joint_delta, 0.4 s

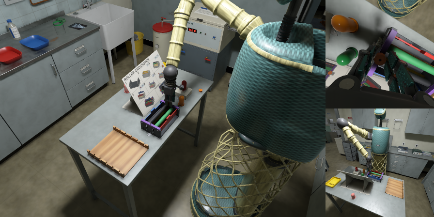R joints 114 17 33 123 86 37 -86, 548 -70 106, 0 0 -100, -2 100 0, 35. Torso joints 846. Base. Camera 134 951 1105, 30 -65 -70, -91 -42 0

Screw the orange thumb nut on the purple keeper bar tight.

R508490490499511484049500 B500500500
